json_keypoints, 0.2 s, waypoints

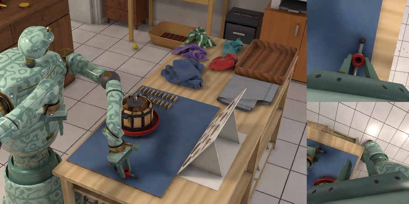R 372 -181 242, 0 0 -100, -83 -56 0, 40. L 622 -58 28, 26 -1 -97, -6 -100 -1, 36. Base. Camera 1311 -1154 1297, -37 73 -57, 89 46 1
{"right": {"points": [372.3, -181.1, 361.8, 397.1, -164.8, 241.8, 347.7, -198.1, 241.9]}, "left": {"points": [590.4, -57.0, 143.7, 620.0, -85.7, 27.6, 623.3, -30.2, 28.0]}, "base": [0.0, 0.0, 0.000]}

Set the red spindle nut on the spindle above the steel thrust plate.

{"right": {"points": [372.4, -181.0, 361.9, 397.1, -164.7, 241.9, 347.7, -198.0, 241.9]}, "left": {"points": [589.2, -55.3, 155.0, 619.8, -78.2, 39.0, 621.9, -32.8, 39.5]}, "base": [0.1, -0.1, 0.000]}
